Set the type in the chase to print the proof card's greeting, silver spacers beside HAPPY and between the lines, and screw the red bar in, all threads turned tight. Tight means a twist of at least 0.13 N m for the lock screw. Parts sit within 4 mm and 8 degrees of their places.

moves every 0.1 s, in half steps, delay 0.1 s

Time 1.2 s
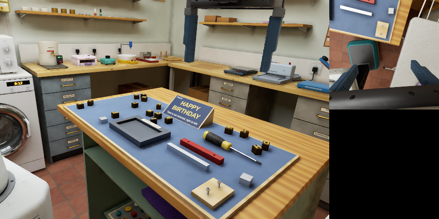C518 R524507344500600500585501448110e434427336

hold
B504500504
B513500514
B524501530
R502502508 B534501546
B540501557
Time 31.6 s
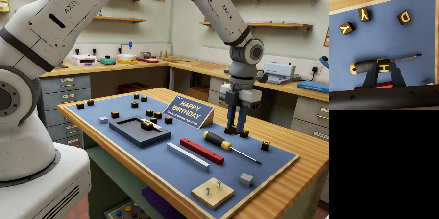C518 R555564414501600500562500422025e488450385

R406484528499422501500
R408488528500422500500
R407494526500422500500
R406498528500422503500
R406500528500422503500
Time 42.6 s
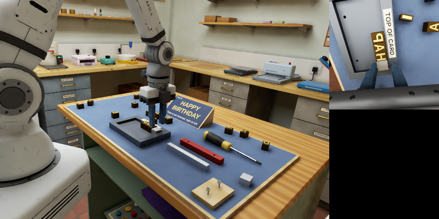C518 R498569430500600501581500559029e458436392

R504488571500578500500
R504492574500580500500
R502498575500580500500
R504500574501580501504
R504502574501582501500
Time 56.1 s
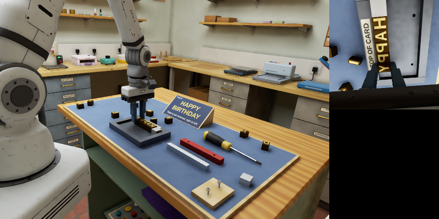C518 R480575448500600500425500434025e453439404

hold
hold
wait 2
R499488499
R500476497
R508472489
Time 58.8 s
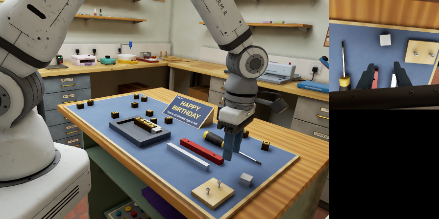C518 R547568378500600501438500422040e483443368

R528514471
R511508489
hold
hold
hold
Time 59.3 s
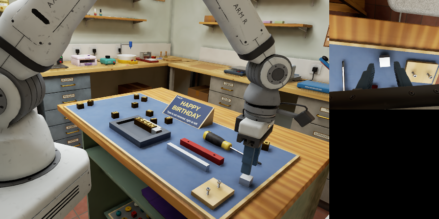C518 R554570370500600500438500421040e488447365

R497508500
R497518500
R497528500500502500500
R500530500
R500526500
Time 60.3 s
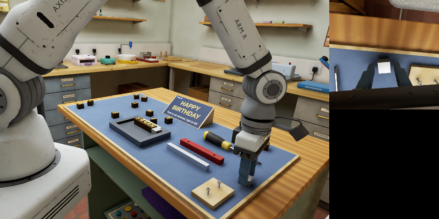C518 R554578371500600500438500422040e492450366

hold
hold
hold
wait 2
R499498499500500500494
R499488499
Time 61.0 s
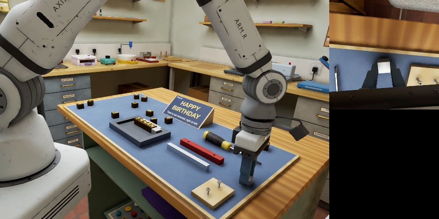C518 R554578371500600500438500422024e492450366

R499476501
R490470510
R480470523
R459472544499502501500
R441476563499504501500
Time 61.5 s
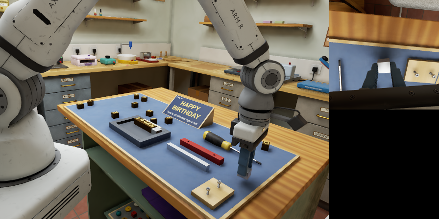C518 R552572373500600500438500422024e488447366

R427480577500504500500
R423484581503506500500
R422486583501506501500
R420488584501506501500
R422490586501506501500
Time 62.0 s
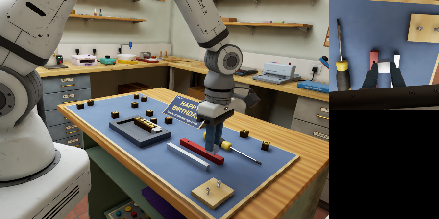C518 R536568390500600500434500425024e475439375

R422490586501506501500
R422492586500506500500
R420492584500506500500
R420492584501506501500
R422494586503506500500
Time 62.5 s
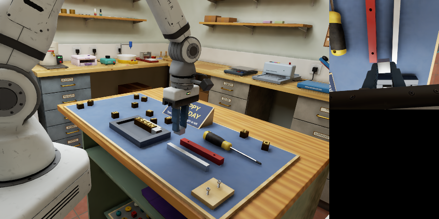C518 R513565414501600499430500428024e462435383

R422496586503506500500
R422498586501506501500
R422500586501506501500
R422502586501506501500
R424506580
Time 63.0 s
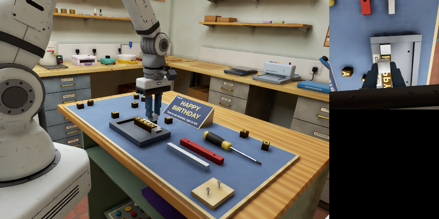C518 R492564436501600499426500432024e453434392

R431512573501504501500
R451514556
R472514534
R489508514
R496504504
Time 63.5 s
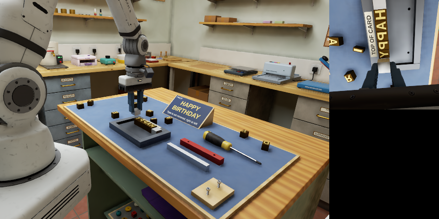C518 R477567452500600500424500435024e448436401

hold
hold
R499510499
R497520497
R500520497
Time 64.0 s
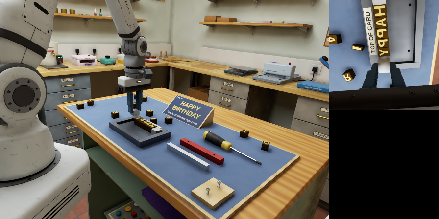C518 R477568452500600500424500435024e449437402

R503512497
R503510497
R500512497
R501516499
R501516499
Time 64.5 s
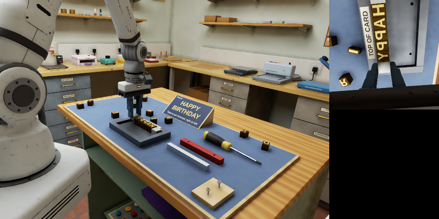C518 R477573452500600500424500434024e450438405

R501512499
R500508500500500500510
R500502500500500500505
R500502500
hold
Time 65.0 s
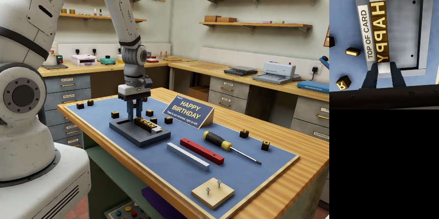C518 R477575452500600500424500434029e451440406

hold
hold
R500490500
R501478499
R506470491
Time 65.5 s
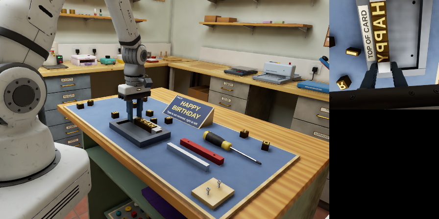C518 R477574452500600500424500434029e451439406

R513470481
R531472460
R547476440
R557482424
R563488419
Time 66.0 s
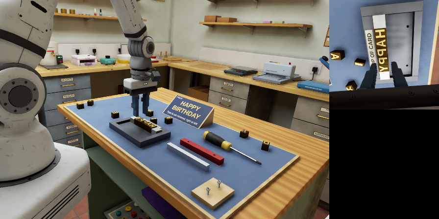C518 R484567442500600501424500434029e451435397

R564494417
R566498416
R564500417
R563502416
R564504414
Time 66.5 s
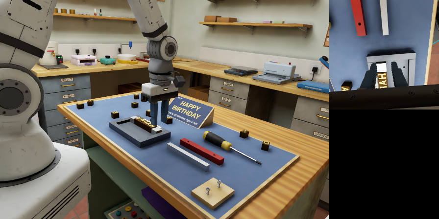C518 R501566421499600501424500435029e456433386

R564508417
R560512424
R552516433
R536518452
R521518473
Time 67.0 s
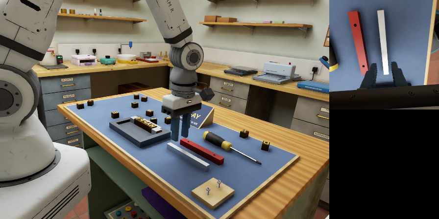C518 R516569401500600501424500435029e465435379

R510512490
hold
hold
hold
R499508499499500499500
R499516499
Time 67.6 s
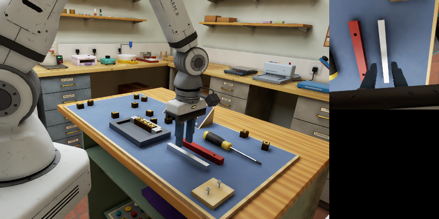C518 R517571399500600500424500434029e468436378

R499526499
R499530499
R499526499
R500518500
R500508500
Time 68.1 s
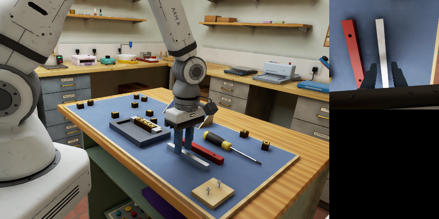C518 R517577398500600500424500434029e473439380

hold
hold
R500500500499500501478
hold
hold
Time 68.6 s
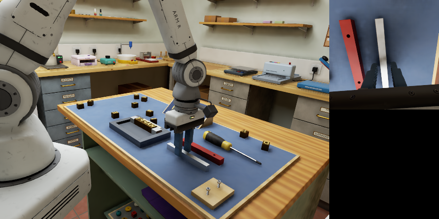C518 R517578398500600499424500434022e473439381

hold
hold
hold
R500492500
R500482500
R496472501
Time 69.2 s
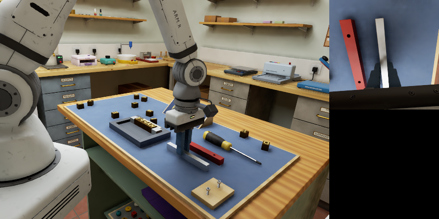C518 R517577398500600499424499434013e473439380

R490466504
R469464514
R444466526501500501500
R423470539503500503500
R416474552506500503500
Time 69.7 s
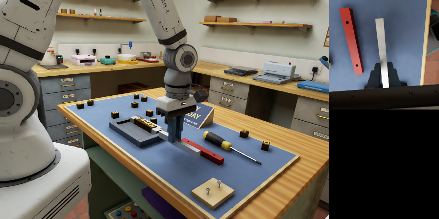C518 R509569402500600500424500434013e464434379

R416478563506500503500
R420480570504500504500
R424484577506500506500
R433488586506500506500
R443496587506500506500
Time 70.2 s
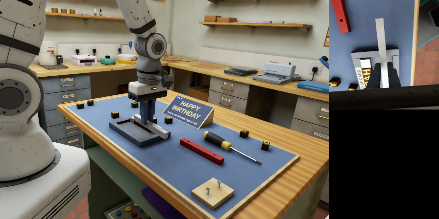C518 R488564420497600504424500434013e450430381

R453504585
R467512568503500503500
R481516545
R492514523
hold
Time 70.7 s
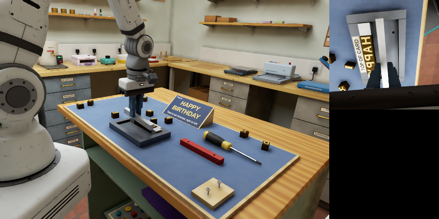C518 R479566437495600506425500434013e448432390

hold
hold
R499510501
R497520503
R497524503501500501500
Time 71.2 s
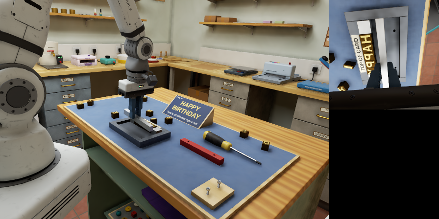C518 R478568437494600506424500434013e449433391

R500522500
R501516496
R503510494499500499500
R503508497497500497500
R500510500494500494500
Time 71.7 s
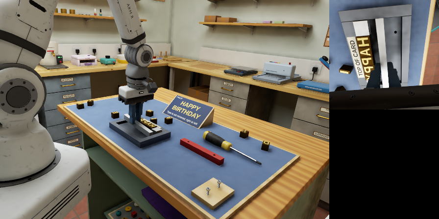C518 R479572437494600506424500434013e452435395

R499512501493500493500
R499512501493500493500
R499508501494500494500
R499506501497500497510
R499502501500500500505
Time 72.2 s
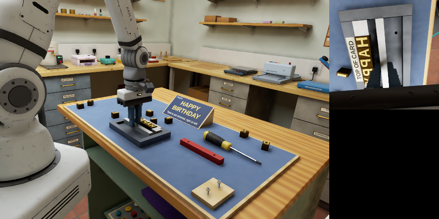C518 R478575437500600500424500434013e452436398

hold
hold
hold
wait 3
R500488500
R500478500
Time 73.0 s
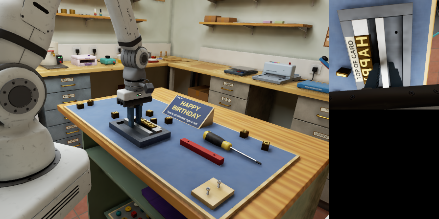C518 R478575437500600500424500434018e452436399

R499472510500498500500
R497472525500492500500
R496476552499474499500
R492480574499454499505
R491484586500438500500
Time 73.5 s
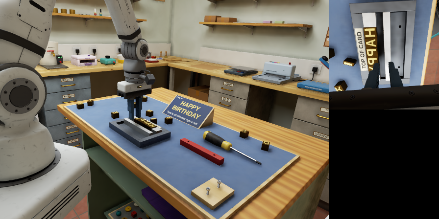C518 R478569441500600500427500431018e449435397

R492488588500428500509
R492492588500424500500
R491496589500422500504
R491498589500422500500
R492498588500422500504
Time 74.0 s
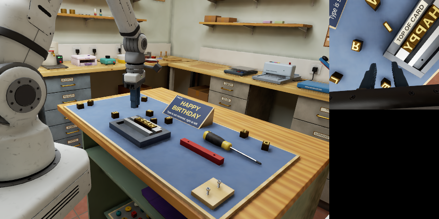C518 R476566466500600500487500401031e448440408

R492498588500422500500
R494498589500424500500
R492500591500424500500
R491500589500422500505
R491502589501422501500
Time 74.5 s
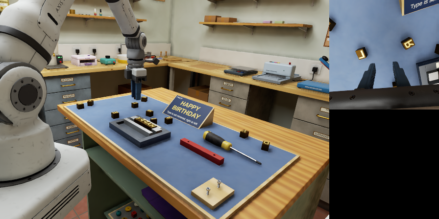C518 R474566489500600499554499416035e448449422

R492502588501422501500
R492502588500422500500
R492502588500422500500
R491506589501422499500
R492508588501426499500
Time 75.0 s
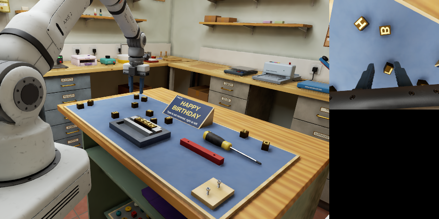C518 R472566513500600499596500472040e448463435

R492510585500436500500
R492514579500450500500
R495516559501470501500
R496514535503488500500
R499508516
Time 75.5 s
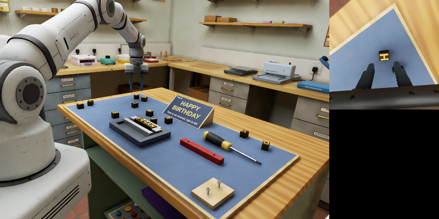C518 R470569534500600499597500523040e448482448

R499502504501500499500
R500500500500500500500
hold
hold
R501508499
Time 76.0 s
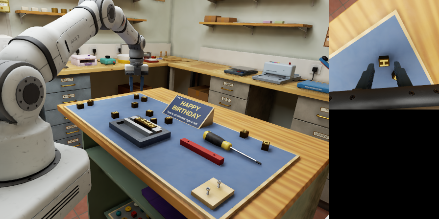C518 R470571536500600500597500524040e448485449

R501518499
R500526497500502500500
R499528499
R499524499
R500518500500500500475
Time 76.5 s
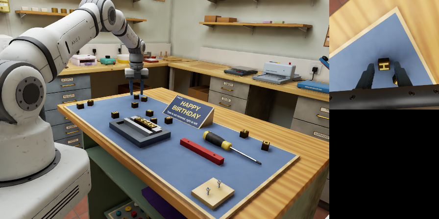C518 R470576535500600500597500523040e448486450

hold
R500502500
hold
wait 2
R501498499
R501488499
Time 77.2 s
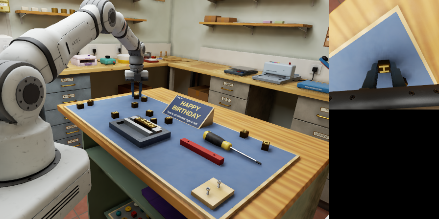C518 R470578535500600500597500523024e448488451

R500476497
R497468489500502500500
R494470475500506500500
R490474451500522500500
R488478427500540500500
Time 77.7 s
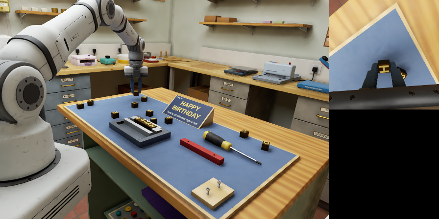C518 R469572532500600500598500519024e448482448

R485480410500558500500
R486482405500570500500
R489486403499578501500
R492488402499580501500
R495488402500578500500
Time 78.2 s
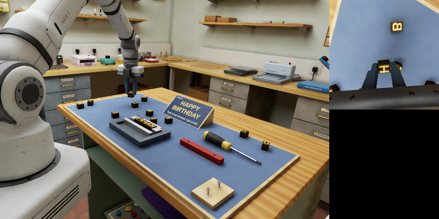C518 R466568508500600500592500461024e445460434

R498490402500578500500
R502490401500578500500
R506492402499580501500
R509492402499580501500
R510492404500578500500
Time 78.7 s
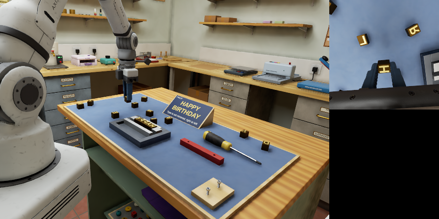C518 R466566482500600500544500410024e444446419

R513492404500578500500
R516492404500578500500
R519494404500578500500
R522496404500580500500
R524498404499580501500
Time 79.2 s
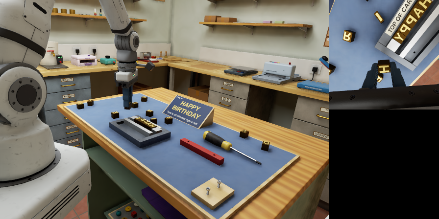C518 R470564457500600500474501403024e444436403

R526502405499576501500
R526506411500564500500
R522510418499548499500
R515514439499528499500
R508514463
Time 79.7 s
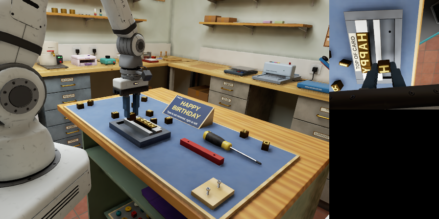C518 R476566434500600500426500433024e446432390

R504508484500502500500
R501502496
hold
hold
R499510499
R499520499
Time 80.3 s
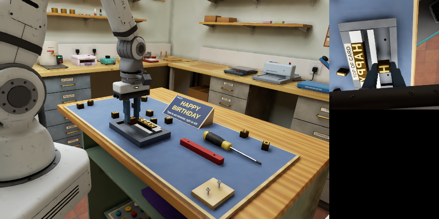C518 R477568430500600500424500434024e447431389

R500526500
R503522503
R506514506
R511504511
R514500511
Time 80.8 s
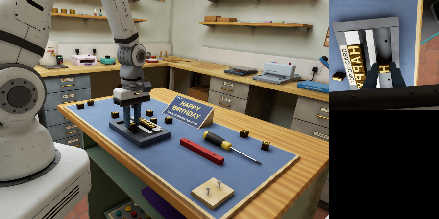C518 R477573431500600500425500434024e450434394

R514500511
R510498507
R504498504
R496498501
R490500499
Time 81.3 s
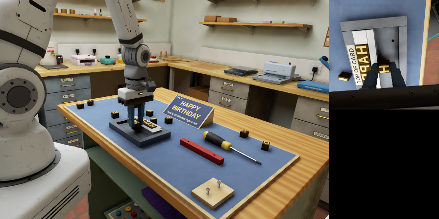C518 R480573433500600500425500434024e451435395

R484500496
R483500492
R487504493
R494508497
R500510500499500501500
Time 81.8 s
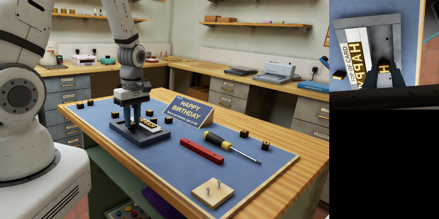C518 R477573432500600500425500434024e450434395

R500506500499500501510
R500502500500500500505
hold
hold
hold
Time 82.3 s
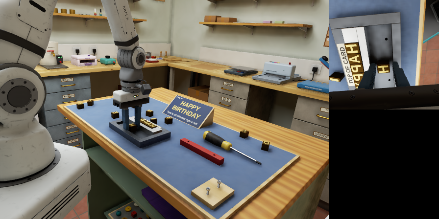C518 R476575432500600500425500434031e451435396

hold
hold
hold
R500488500
R501476499
R511470497
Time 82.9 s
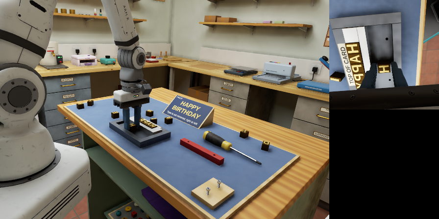C518 R477575432500600500425500434029e450434395

R530474495
R561476492500498500500
R586480486500494500500
R603484483500492500500
R609490483499490499505
